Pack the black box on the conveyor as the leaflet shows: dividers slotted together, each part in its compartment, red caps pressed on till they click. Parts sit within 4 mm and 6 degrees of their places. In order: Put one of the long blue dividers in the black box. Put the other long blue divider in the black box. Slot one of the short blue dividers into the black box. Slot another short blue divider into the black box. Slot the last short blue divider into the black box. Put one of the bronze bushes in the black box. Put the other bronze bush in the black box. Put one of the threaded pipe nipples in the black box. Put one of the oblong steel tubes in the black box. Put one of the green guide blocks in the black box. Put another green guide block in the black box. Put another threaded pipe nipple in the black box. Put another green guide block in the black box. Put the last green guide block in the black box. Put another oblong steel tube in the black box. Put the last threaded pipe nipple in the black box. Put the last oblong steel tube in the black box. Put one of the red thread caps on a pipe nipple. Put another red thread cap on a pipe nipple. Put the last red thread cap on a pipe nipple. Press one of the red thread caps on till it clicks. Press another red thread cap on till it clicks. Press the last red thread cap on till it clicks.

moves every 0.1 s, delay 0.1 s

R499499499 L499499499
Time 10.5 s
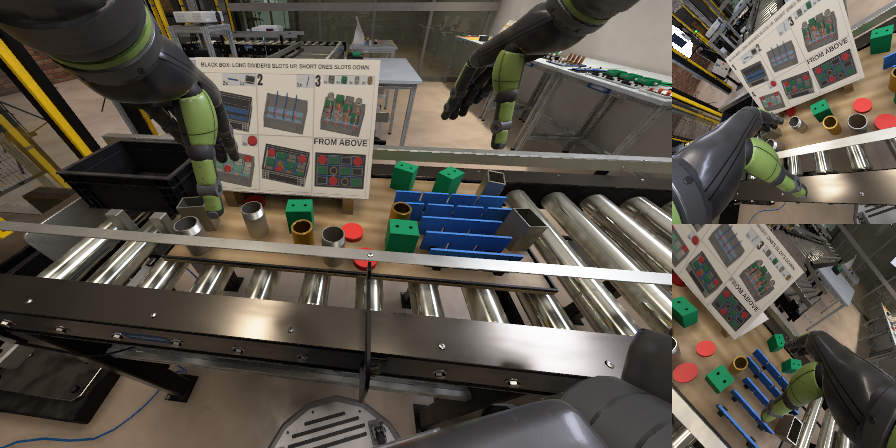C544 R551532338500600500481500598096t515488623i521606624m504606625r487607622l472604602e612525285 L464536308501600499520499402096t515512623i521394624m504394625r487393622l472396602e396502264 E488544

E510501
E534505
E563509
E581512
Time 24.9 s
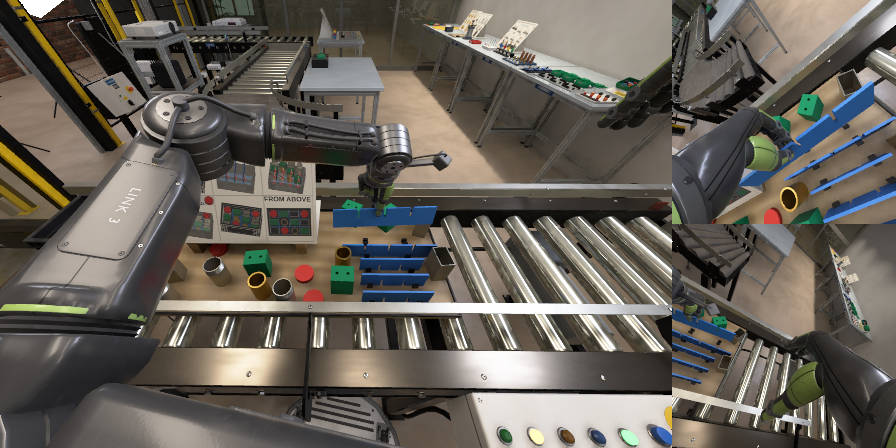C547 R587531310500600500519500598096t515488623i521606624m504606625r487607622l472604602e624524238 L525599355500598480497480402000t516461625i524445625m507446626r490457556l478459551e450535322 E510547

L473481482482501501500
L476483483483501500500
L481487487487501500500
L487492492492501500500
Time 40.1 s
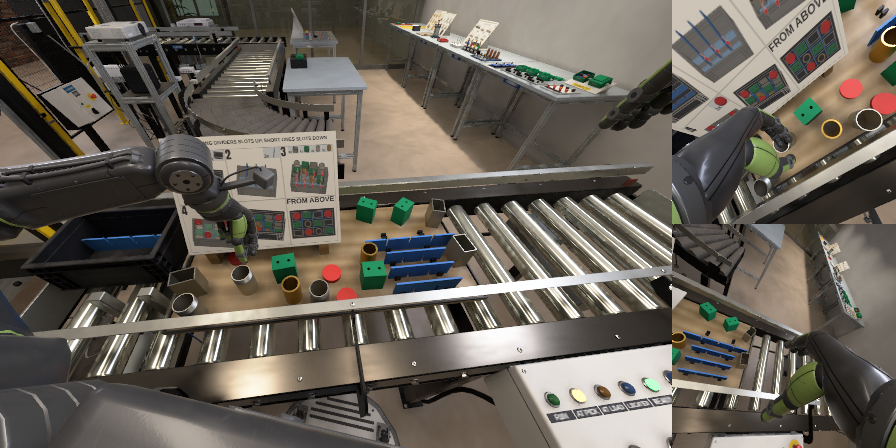C547 R588531310500600500519500598096t515488623i521606624m504606625r487607622l472604602e625524237 L451599321506588453505453412017t515469624i524437625m506437625r490459566l478460559e379546290 E510547

B502483464
B501493484
hold
hold
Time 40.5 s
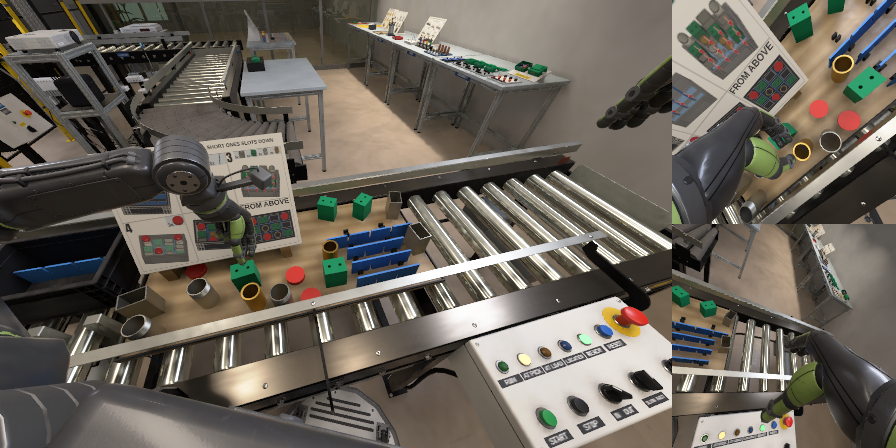C547 R587531310500600500519500598096t515488623i521606624m504606625r487607622l472604602e622523238 L449598321505588454505453412017t515469624i524437625m506437625r490459566l478460559e375546289 E510547

hold
L503498499
hold
hold
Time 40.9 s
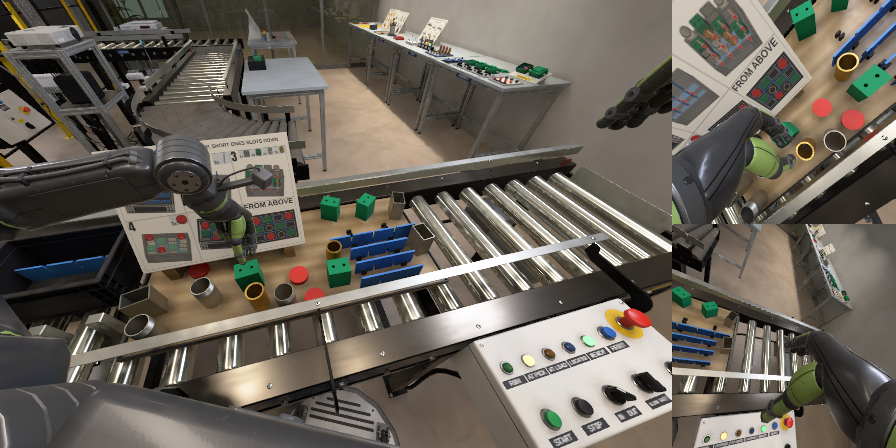C547 R587530310501600500519500598096t515488623i521606624m504606625r487607622l472604602e625524237 L450599321506588453505453412017t515469624i524437625m506437625r490459566l478460559e379546289 E510547

hold
hold
hold
L506500502501500500500
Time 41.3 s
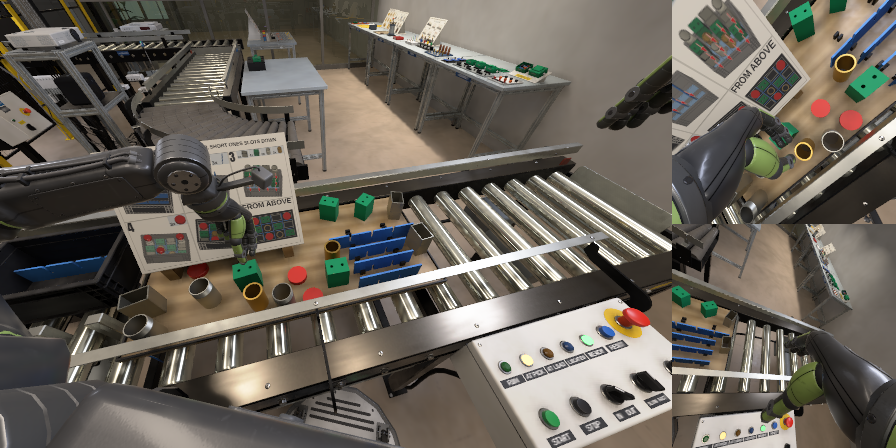C547 R587531310500600500519500598096t515488623i521606624m504606625r487607622l472604602e624524238 L450599321506588453505453412017t515469624i524437625m506437625r490459566l478460559e378546289 E510547

L514502507503499501500
L526504513505498501500
L535506518507498501500
L541507521508497501500
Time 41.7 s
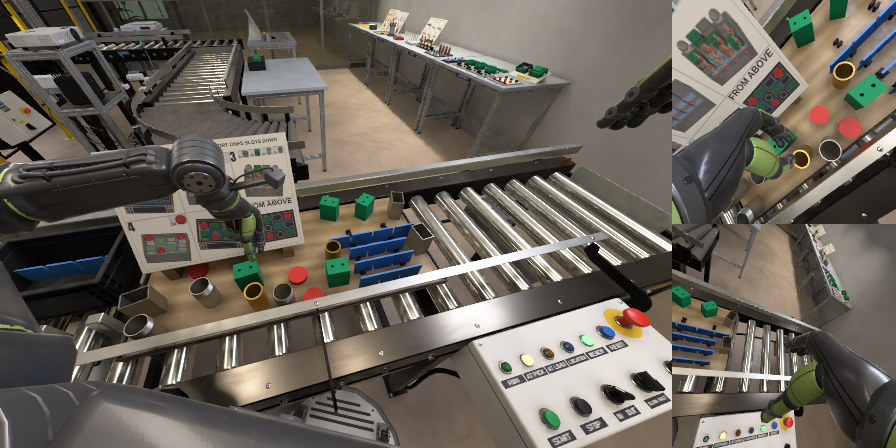C547 R587530310501600500519500598096t515488623i521606624m504606625r487607622l472604602e624524238 L456600324506590457507456410017t515469624i524437625m506437625r490459566l478460559e383545295 E510547

L542508522509497502500
L543508523509497502500e542496534
L542508522509497501500e544497530
L542507522509497501500e546500527
